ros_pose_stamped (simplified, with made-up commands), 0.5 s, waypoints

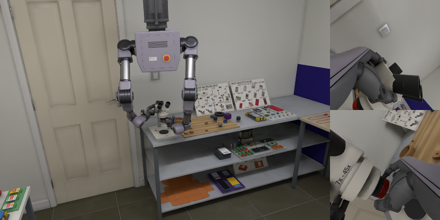R 175 -12 911, 55 83 0, 83 -55 -13, 35, tips 15 12 124, 24 81 126, 5 44 74, -11 40 66, -27 37 60. L 170 22 1019, 26 -96 11, -94 -28 -18, 76, tips 15 -5 125, 25 -101 126, 5 -91 126, -12 -43 56, -28 -40 51. Base. Camera -1672 -3 1639, 94 -1 -33, -3 -100 -5
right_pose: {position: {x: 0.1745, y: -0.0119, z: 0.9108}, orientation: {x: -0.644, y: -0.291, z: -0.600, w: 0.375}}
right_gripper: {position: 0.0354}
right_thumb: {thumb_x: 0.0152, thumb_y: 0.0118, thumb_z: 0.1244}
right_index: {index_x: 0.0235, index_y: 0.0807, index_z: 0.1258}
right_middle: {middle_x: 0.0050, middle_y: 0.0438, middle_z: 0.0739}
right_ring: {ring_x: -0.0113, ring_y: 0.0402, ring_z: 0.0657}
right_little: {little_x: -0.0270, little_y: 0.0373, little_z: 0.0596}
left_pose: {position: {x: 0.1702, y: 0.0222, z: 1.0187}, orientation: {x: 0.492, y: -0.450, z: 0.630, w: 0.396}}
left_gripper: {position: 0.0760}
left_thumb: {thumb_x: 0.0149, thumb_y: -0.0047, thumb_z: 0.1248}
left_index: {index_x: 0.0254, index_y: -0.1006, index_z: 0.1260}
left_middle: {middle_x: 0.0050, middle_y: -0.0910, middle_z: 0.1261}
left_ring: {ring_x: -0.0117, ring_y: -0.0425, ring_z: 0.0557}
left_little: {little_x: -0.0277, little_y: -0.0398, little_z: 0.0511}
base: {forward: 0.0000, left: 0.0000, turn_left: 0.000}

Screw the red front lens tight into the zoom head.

right_pose: {position: {x: 0.1765, y: -0.0119, z: 0.9108}, orientation: {x: -0.634, y: -0.307, z: -0.590, w: 0.395}}
right_gripper: {position: 0.0134}
right_thumb: {thumb_x: 0.0162, thumb_y: 0.0337, thumb_z: 0.1209}
right_index: {index_x: 0.0217, index_y: 0.0585, index_z: 0.1214}
right_middle: {middle_x: 0.0050, middle_y: 0.0438, middle_z: 0.0719}
right_ring: {ring_x: -0.0113, ring_y: 0.0402, ring_z: 0.0637}
right_little: {little_x: -0.0270, little_y: 0.0373, little_z: 0.0576}
left_pose: {position: {x: 0.1706, y: 0.0219, z: 1.0187}, orientation: {x: 0.491, y: -0.454, z: 0.632, w: 0.392}}
left_gripper: {position: 0.0612}
left_thumb: {thumb_x: 0.0176, thumb_y: -0.0498, thumb_z: 0.1158}
left_index: {index_x: 0.0274, index_y: -0.0864, index_z: 0.1291}
left_middle: {middle_x: 0.0030, middle_y: -0.0671, middle_z: 0.1221}
left_ring: {ring_x: -0.0116, ring_y: -0.0421, ring_z: 0.0560}
left_little: {little_x: -0.0273, little_y: -0.0394, little_z: 0.0514}
base: {forward: -0.0002, left: -0.0004, turn_left: 0.000}
